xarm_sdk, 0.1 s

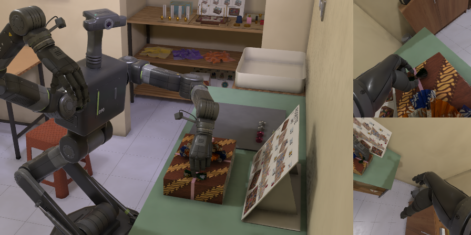R 353 -484 482, 0 0 -100, 100 0 0, 96, tips 15 -12 123, 21 106 124, 4 106 125, -13 107 122, -28 104 102. L 578 -131 99, 0 0 -100, -26 97 0, 12, tips 15 -28 124, 15 -66 125, 6 -44 71, -10 -41 64, -22 -40 57. Base. Camera 1149 -1321 977, -43 78 -45, 87 49 1
right.set_servo_cartesian([353.3, -484.4, 481.5, -179.9, 0.1, 90.0])
right.set_gripper_position(850)
right.move_thumb(14.9, -12.0, 123.1)
right.move_index(21.1, 105.6, 124.2)
right.move_middle(3.9, 106.3, 125.3)
right.move_ring(-12.5, 106.7, 121.6)
right.move_little(-28.2, 104.3, 102.2)
left.set_servo_cartesian([578.3, -131.2, 98.5, -179.9, 0.0, -165.1])
left.set_gripper_position(108)
left.move_thumb(15.4, -27.7, 124.4)
left.move_index(15.0, -66.0, 125.1)
left.move_middle(6.4, -43.6, 71.2)
left.move_ring(-9.6, -40.6, 64.4)
left.move_little(-21.8, -39.6, 57.4)
base.move(0.0, 0.0, 0.0)

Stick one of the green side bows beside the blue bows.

right.set_servo_cartesian([353.4, -484.3, 481.5, -180.0, 0.2, 90.0])
left.set_servo_cartesian([579.9, -138.0, 105.2, -179.9, 0.0, -165.1])
left.move_thumb(15.4, -27.2, 124.4)
left.move_index(14.9, -65.7, 125.0)
left.move_middle(6.5, -43.6, 73.2)
left.move_ring(-9.6, -40.6, 66.4)
left.move_little(-20.9, -39.6, 59.4)
base.move(-0.1, 0.1, 0.0)
